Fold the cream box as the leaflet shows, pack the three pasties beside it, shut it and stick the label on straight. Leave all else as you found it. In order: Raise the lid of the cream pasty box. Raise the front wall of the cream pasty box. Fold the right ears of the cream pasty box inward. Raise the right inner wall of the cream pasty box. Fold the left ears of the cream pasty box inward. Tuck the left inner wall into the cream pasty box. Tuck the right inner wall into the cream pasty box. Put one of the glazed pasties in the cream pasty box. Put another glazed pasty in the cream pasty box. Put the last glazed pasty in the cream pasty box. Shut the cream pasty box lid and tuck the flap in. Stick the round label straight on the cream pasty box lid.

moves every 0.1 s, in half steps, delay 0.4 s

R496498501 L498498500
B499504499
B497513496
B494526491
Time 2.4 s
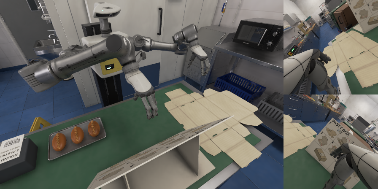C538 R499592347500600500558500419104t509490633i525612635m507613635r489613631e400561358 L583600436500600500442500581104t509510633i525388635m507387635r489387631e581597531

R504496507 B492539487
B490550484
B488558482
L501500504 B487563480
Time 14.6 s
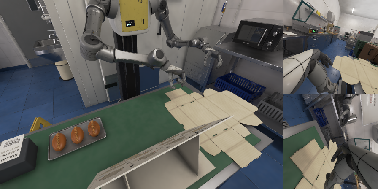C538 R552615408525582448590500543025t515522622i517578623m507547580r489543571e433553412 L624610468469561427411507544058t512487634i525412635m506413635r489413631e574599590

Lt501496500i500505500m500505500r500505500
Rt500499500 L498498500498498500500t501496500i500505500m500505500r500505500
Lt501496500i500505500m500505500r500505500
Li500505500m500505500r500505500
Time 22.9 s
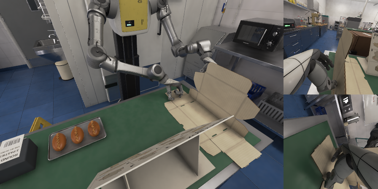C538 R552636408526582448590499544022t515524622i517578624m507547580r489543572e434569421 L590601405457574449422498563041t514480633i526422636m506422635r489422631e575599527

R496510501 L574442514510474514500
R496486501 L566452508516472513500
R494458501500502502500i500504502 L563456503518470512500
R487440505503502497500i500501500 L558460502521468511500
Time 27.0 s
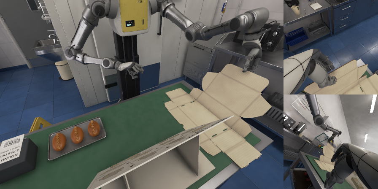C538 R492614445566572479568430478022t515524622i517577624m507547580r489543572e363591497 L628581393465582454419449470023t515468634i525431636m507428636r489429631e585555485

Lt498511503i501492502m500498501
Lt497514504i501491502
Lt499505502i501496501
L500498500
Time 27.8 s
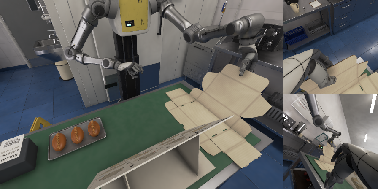C538 R492614445567572479568430478022t515524622i517577624m507547580r489543572e363591497 L626585392465581453420448470022t515469634i525430635m506431635r489430631e584557485

Li500505500m500505500r500505500
Lt501495500i500505500m500505500r500505500
Lt501495500i500506500m500505500r500505500
Lt501495500i500505500m500505500r500505500
Lt501496500i500506500m500505500r500505500
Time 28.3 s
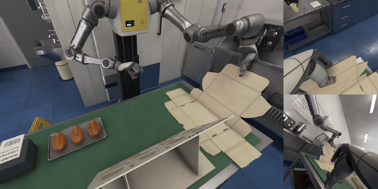C538 R492614445567572479568430478022t515524622i517577624m507547580r489543572e363591497 L626585392465581453420448470020t516467634i525432636m506431635r489431631e584556484

Lt501495500i500506500m500505500r500506500
Lt501496500i500505500m500505500r500505500
Lt501493498i499505498m500502499r500506500
Lt502477490i497513494m500505497
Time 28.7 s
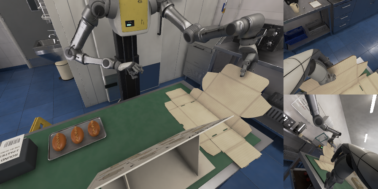C538 R492614445567572479568430478022t515524622i517577624m507547580r489543572e363591497 L626585392465581453420448470006t517460634i525439636m506438635r489438632e584556484

Lt505463480i495520489m499508494r500506497
Lt505461477i495522488m499510494r500508496
Lt505461478i494523488m499511494
Lt505461478r500507497
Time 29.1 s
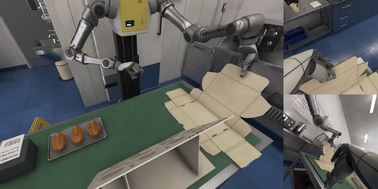C538 R492614445567572479568430478022t515524622i517577624m507547580r489543572e363591497 L626585392465581453420448470000t517459635i525443636m507443636r489444632e584556484

Lt505462478m500510495
Lt505461478
Lt505461478
L498496523501506498500t505461478r501507497
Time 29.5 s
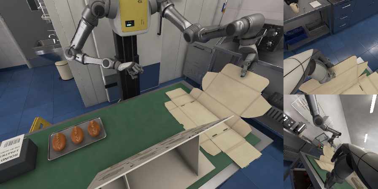C538 R492614445567572479568430478022t515524622i517577624m507547580r489543572e363591497 L626585392465581453420448470000t517456634i525443635m506444634r488445632e584556484

L495492559501514496500t505461478
L489490587501524496500t505462478i494524488
L479490596503530495500t505461479
L468492585504534493500t505461478
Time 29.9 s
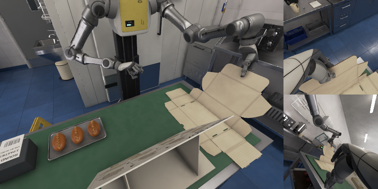C538 R492614445567572479568430478022t515524622i517577624m507547580r489543572e363591497 L626585392465581453420448470000t517456634i526443635m507444634r488445632e584557484

L455496567504538491500t505462478
L443496545502542491500t505462478r500506497e507534542
L434496525502542491500t505462478i495525487
L433496503502542491500t505462479
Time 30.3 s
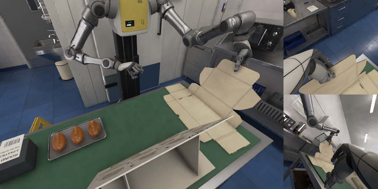C538 R492613445567572479568430478022t515524622i517577624m507547580r489543572e363591497 L623583406463583459414452481000t517456634i525442636m507444634r489446632e587568495

L433496482502542491500t504462479
L439496464500540492500t504462479m498509496
L444496452500540492500t504462479i495526487
L449496445499540494500t504462479
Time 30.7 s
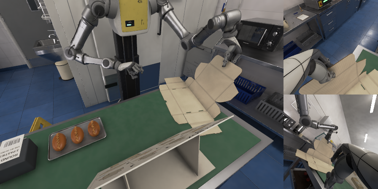C538 R492614445567572479568430478022t515524622i517577624m507547580r489543572e363591497 L613583416460587470409459504000t518456634i525442636m507444634r489447631e587577504

L451496438497542497500t504462479m500509495
L448498435498542499500t504462479
L445498431498540499500t504462479
L443498430498540500500t504462479
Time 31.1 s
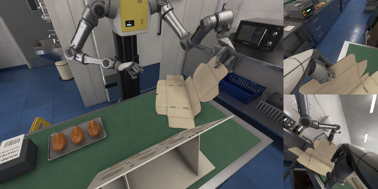C538 R492614445567572479568430478022t515524622i517577624m507547580r489543572e363591497 L600582410459589482411465530000t518456634i525442636m506444635r489447631e586576502

L439496433498540500500t504462479
L441496439498540500500t504462479
L442496445498540499500t504462479
L446498452498538499500t504462479
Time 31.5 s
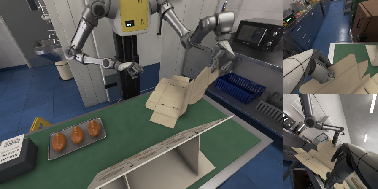C538 R492614445567572479568430478022t515524622i517577624m507547580r489543572e363591497 L590582397457590494423467555000t518456634i525442636m506444635r489447631e583570493

L446500460498538500500t504462479
L448504468498536500500t504462479
L454506473498532500500t503462479
L463508483498524500500t503462479
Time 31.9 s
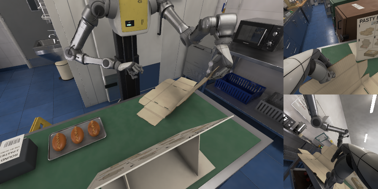C538 R492614445567572479568430478022t515524622i517577624m507547580r489543572e363591497 L578582385457590507442467574000t518456634i525442636m506444635r489447631e578561483

Lt503462479
Lt503462479
L501498504t503462479
L501498504500500500500t503463479
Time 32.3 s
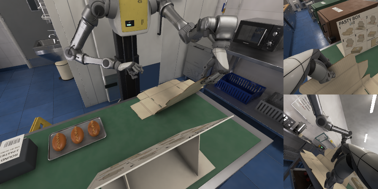C538 R492614445567572479568430478022t515524622i517577624m507547580r489543572e363591497 L568583377460590517463467587000t518456634i525442636m506444635r489447631e573554476

Lt503463479
Lt503463479
Lt503463479
Lt503463479
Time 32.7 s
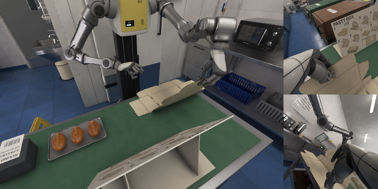C538 R492614445567572479568430478022t515524622i517577624m507547580r489543572e363591497 L565584376461590518467468589000t518456634i525442636m506444635r489447631e572553475

L501500504t503463479
Lt503463479
Lt503463479
Lt502463479
Lt502463479m500508495
Lt501471486i496520490m500506497r500504498
R503502503 Lt500490496i499507497m500502499r500502499
R505506505 L501498504t500501500i499500500m499500500r500499500
R507508504 Li499499500m499500500
R509508504 L503498503m500499500r500499500
R509508504500498500500 Lt500500499i500499500m500499500r500499500
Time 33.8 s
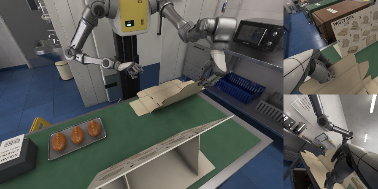C538 R492614445567572479568430478022t515524622i517577624m507547580r489543572e363591497 L566584376461590519467467589000t518456634i525442636m507444635r489447631e572552475

R507508504 L502496501t500502500i500497500m500497500r500497500
R505508503 Lt499507500i500493499m500493500r500492500
R505508503 L500492502t498510500i500491499m500490500r500491499
R507508504 L503472497498500499500t498511500i500490499m500488500r500488500
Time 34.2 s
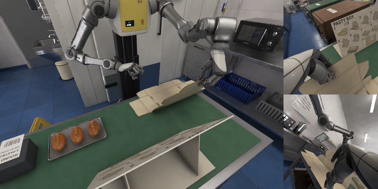C538 R493615445567571479568430478022t515524622i517577624m507547580r489543572e365592497 L566584376461590519467467589001t517458634i525440636m506443635r489445631e572552475

R507508504 L508450490495500497500t498511500i500490500m500489500r500490500
R507508504 L510440489495500495500t498510500i500490500m500489500r500488500
R507510504 L507442496492502494500t499508500i500492500m500491500r500488500e513470495
R507508504 L497456521487510489500
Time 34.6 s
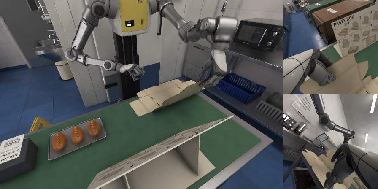C538 R494617445567571479568430479022t515524622i517577624m507547580r489543572e366593497 L566583376461590519467467589013t516464634i525434635m506436635r489438631e572552475

R507508504 L490470548481516484500
R507508504 L482482568479520481500
R507508504 L480484575478520479500
R507508504 L478488576480522480500
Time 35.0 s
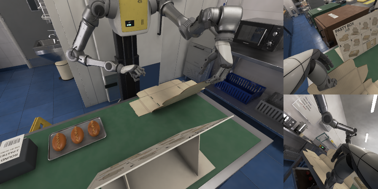C538 R496619446567571479568430479022t515524622i517577624m507547580r489543572e367594497 L567573373464592515467472590039t514477634i525421635m506422635r489424631e573546473

R507508502 L477494572483524482500
R507508502 L481504565485528483500
R507508502 L482516558488530485500
R507508502 L485524553493532487500
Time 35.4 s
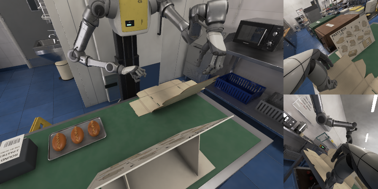C538 R497621446567572479568430479022t515524622i517577624m507547580r489543572e369595498 L565568384478597505475490596043t514479634i525419635m506419635r489419631e580558483

R507508502500498500500 L485532547496534491500
R507508502 L486540543498538492500
R507510502 L488546540500538494500
R507510504 L487544538500538494500
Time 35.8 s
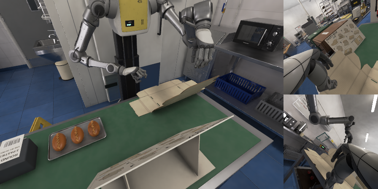C538 R499623446567571479568430479022t515524622i517577624m507547580r489543572e370597498 L561569396491600496493504600043t514479634i525419635m506419635r489419631e586568494

R505508505 L487544538499538494500
R505508505 L489546538499538494500
R505508503 L489550538500538494500
R507508502 L490552534500538494500
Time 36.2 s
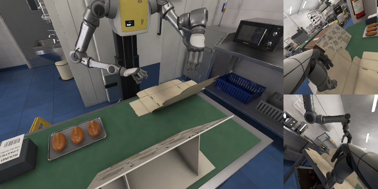C538 R500625446567571480568430479022t515524622i517577624m507547580r489543572e372597497 L559577405497600495518506598043t514479634i525419635m506419635r489419631e590573503

R507510502 L491556531500538494500
R507510502 L497562528499538494500
R507508502 L498568523499538494500
R505508505 L501574518499538494500
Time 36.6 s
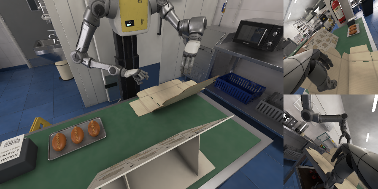C538 R501627447567571480568430479022t515524622i517577624m507547580r489543572e373599498 L556586412501600494544505590043t514479634i525419635m506419635r489419631e593576511

R505508503 L504580516499538496500
R505508503 L505584513499538496500
R507508502 L505580511499534496500
L502550508500522498500
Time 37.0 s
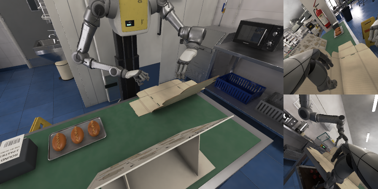C538 R503630447567571480568430479022t515524622i517577624m507547580r489543572e375600498 L555599417504600493567503574043t514479634i525419635m506419635r489419631e596578517

hold
hold
hold
L500498502
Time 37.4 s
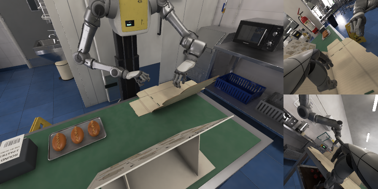C538 R504632447567572480568430479022t515524622i517577624m507547580r489543572e377601499 L556616420505599491584501554043t514479634i525419635m506419635r489419631e596579519

hold
R500500498 L500498500
L500498500
hold
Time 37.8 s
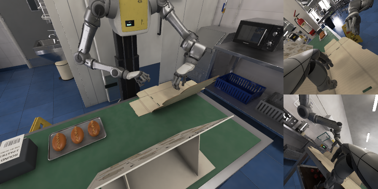C538 R504632447567571480568430479022t515524622i517577624m507547580r489543572e377601499 L556619420505599491586501551043t514479634i525419635m506419635r489419631e596579519

hold
hold
Lt500501501i500499501m500501500
Lt499507502i499491502m500510496r500506498
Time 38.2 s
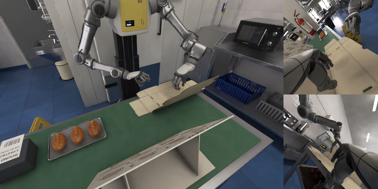C538 R504632447567572480568430479022t515524622i517577624m507547580r489543572e377601499 L556619420505600491586501551043t514479634i525419635m506419635r489419631e596579519

Lt497518502i496480502m499526478r499524486
Lt496526499i495477499m500532456r500536464
Lt497523497i494479497m501521456r500529448
Li495488497m501507474r501511460
Lm501502490r501501482
Lm500500495r501500494
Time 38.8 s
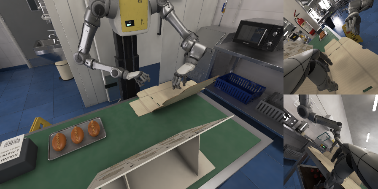C538 R504632447567572480568430479022t515524622i517577624m507547580r489543572e377601499 L556619420505599491586501551054t511492636i522404638m505440621r488437622e596579519

Lm500499495r500500496
Lm500499497
hold
hold
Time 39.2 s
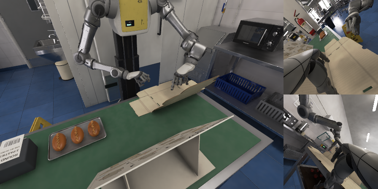C538 R504632447567572480568430479022t515524622i517577624m507547580r489543572e377601499 L556619420505599491586501551072t509510633i516388634m507454584r489457576e596579519

R508510492498498500500 L497530495500500498500t501495501i500506501
R518520483 L493560489501500496500t501492501i500509501
R523524476 L494568491
R521522476 L497554497t501495500i500505500
R519514479 L499538502i500501500
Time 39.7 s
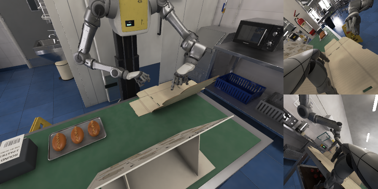C538 R504632447567572480568430479022t515524622i517577624m507547580r489543572e377601499 L556619420505599491586501551073t509510633i516388634m507453580r489457572e596579519

R518506481 L499524504t500489501i500512501m500500499r500500498
R517500479 L500512502t500499500i500501500m500499500r501500500
R515498480 Lt500492501i500507501m500500499r500500499
R511498485 Lt499503499i500498499m500500501r500500501
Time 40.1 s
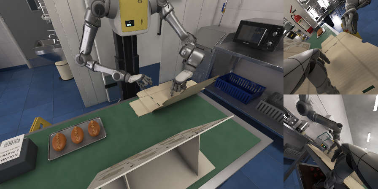C538 R508637442567571480569430480022t515524622i517577624m507547580r489543572e381603494 L556631418506599492586499551060t510502634i516398635m507453580r489457572e592582517

Li500498500
Li500497499
L501504504501498498500
L499504502i500498500
